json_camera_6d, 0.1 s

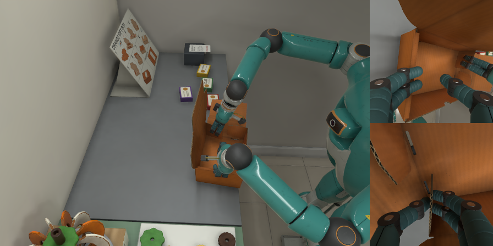R 125 28 1258, -23 60 76, -40 66 -64, 0, tips 0 -8 144, 12 7 146, -12 5 146. L 117 128 1058, -11 16 98, 7 -98 17, 26, tips 0 22 145, 12 -21 146, -12 -21 146. Base. Camera 920, 0 -74 -67
{"right": {"position": [0.125, 0.028, 1.258], "rotation": [0.887, 0.453, -0.090, -0.400, 0.656, -0.640], "gripper": 0.000, "thumb": [0.000, -0.008, 0.144], "index": [0.012, 0.007, 0.146], "middle": [-0.012, 0.005, 0.146]}, "left": {"position": [0.117, 0.128, 1.058], "rotation": [-0.991, -0.089, -0.097, 0.071, -0.983, 0.170], "gripper": 0.026, "thumb": [0.000, 0.022, 0.145], "index": [0.012, -0.021, 0.146], "middle": [-0.012, -0.021, 0.146]}, "base": [0.000, 0.000, 0.000]}

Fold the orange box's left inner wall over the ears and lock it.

{"right": {"position": [0.126, 0.032, 1.260], "rotation": [0.892, 0.442, -0.095, -0.395, 0.659, -0.640], "gripper": 0.000, "thumb": [0.000, 0.021, 0.126], "index": [0.012, -0.024, 0.125], "middle": [-0.012, -0.010, 0.140]}, "left": {"position": [0.114, 0.127, 1.064], "rotation": [-0.997, -0.008, -0.078, 0.011, -0.999, -0.037], "gripper": 0.027, "thumb": [0.000, 0.022, 0.145], "index": [0.012, -0.021, 0.146], "middle": [-0.012, -0.021, 0.146]}, "base": [0.000, 0.000, 0.000]}
